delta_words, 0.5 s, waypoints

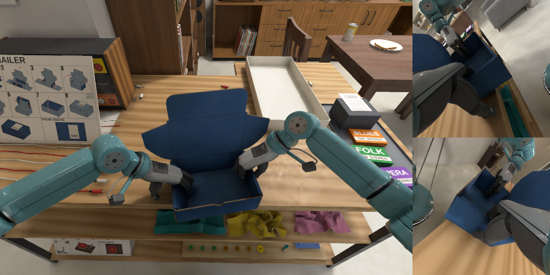R 125 523 338, 0 100 1, -100 0 -7, 3, tips 15 37 124, 22 54 125, 5 57 124. L -98 528 291, 0 100 0, -96 0 -26, 71, tips 15 -4 125, 21 -90 125, 4 -91 125. Base. Head 0 46. Camera 554, 0 72 70, 100 0 0

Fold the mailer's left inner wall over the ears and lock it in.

R right 1 down 8 near 1 tipaway 0 close 3t504528487i498480490m500491496 L left 1 down 2 away 1 tipaway 0 close 20t503478500i501513501m500500500 B500500500 E500500
